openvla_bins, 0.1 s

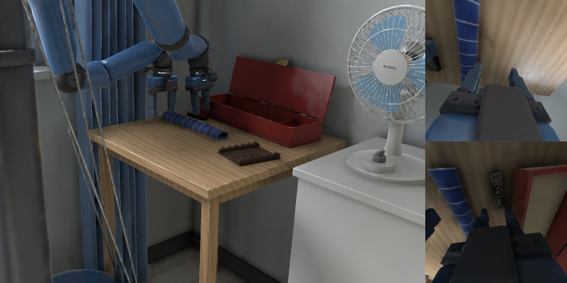R -42 -120 1660, 4 92 39, 71 -30 64, 38. L -171 -104 1576, -4 95 32, -74 19 -64, 64. Base. Camera 1226, 3 -95 -32

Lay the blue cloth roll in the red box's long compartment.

128 128 128 129 127 128 103 128 128 128 128 128 128 173 128 128 128
